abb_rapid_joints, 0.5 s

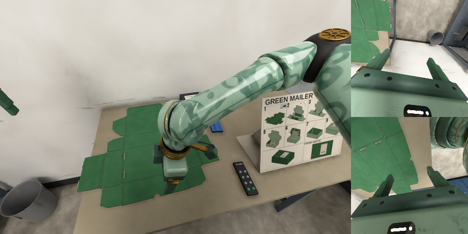R joints 109 26 -109 129 106 -75 39, 340 -42 173, 6 18 -98, -99 10 -5, 89. L joints 115 55 -95 85 132 -119 63, 539 383 323, 14 8 -99, 10 99 9, 99. Torso joints 346. Base. Camera 142 -21 568, 71 -17 -68, -24 -97 0
T_ROB_R: MoveAbsJ [109.2,26.3,-108.6,128.6,105.9,-74.8,39.2], vmax, fine, tool0;
T_ROB_R: g_MoveTo 89.0;
T_ROB_L: MoveAbsJ [115.1,55.4,-95.3,84.7,132.0,-118.9,62.9], vmax, fine, tool0;
T_ROB_L: g_MoveTo 99.0;
Set_torso [346.5];
Set_base [0.0,0.0,0.0];

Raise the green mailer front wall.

T_ROB_R: MoveAbsJ [97.4,14.6,-117.1,112.8,97.1,-76.7,34.0], vmax, fine, tool0;
T_ROB_R: g_MoveTo 70.1;
T_ROB_L: MoveAbsJ [104.5,52.1,-95.4,113.4,96.7,-102.6,73.9], vmax, fine, tool0;
T_ROB_L: g_MoveTo 79.0;
Set_base [0.2,0.1,0.0];
